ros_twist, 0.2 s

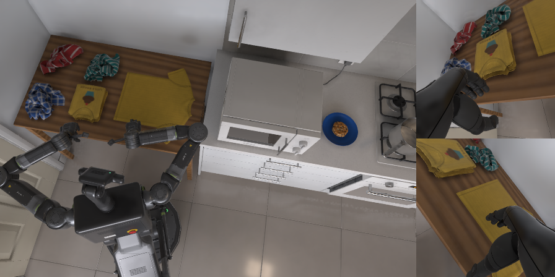R 427 -134 922, 0 0 -100, 100 -1 0, 96, tips 15 -12 123, 21 106 124, 4 106 125, -13 107 122, -28 104 102. L 492 147 923, 0 0 -100, -100 0 0, 46, tips 15 -16 124, 21 -77 125, 4 -77 125, -12 -78 122, -27 -80 109. Base. Camera -194 -311 2441, 31 -13 -94, -25 -97 5

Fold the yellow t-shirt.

right_twist: {linear: {x: -0.004, y: -0.003, z: 0.002}, angular: {x: 0.00, y: 0.00, z: 0.00}}
right_gripper: {position: 0.096}
right_thumb: {thumb_x: 0.000, thumb_y: 0.000, thumb_z: 0.000}
right_index: {index_x: 0.000, index_y: 0.000, index_z: 0.000}
right_middle: {middle_x: 0.000, middle_y: 0.000, middle_z: 0.000}
right_ring: {ring_x: 0.000, ring_y: 0.000, ring_z: 0.000}
right_little: {little_x: 0.000, little_y: 0.000, little_z: 0.000}
left_twist: {linear: {x: -0.005, y: -0.003, z: 0.003}, angular: {x: 0.00, y: 0.00, z: 0.00}}
left_gripper: {position: 0.047}
left_thumb: {thumb_x: 0.000, thumb_y: 0.000, thumb_z: 0.000}
left_index: {index_x: 0.000, index_y: 0.000, index_z: 0.000}
left_middle: {middle_x: 0.000, middle_y: 0.000, middle_z: 0.000}
left_ring: {ring_x: 0.000, ring_y: 0.000, ring_z: 0.000}
left_little: {little_x: 0.000, little_y: 0.000, little_z: 0.000}
cmd_vel: {linear: {x: 0.020, y: 0.009}, angular: {z: -0.09}}
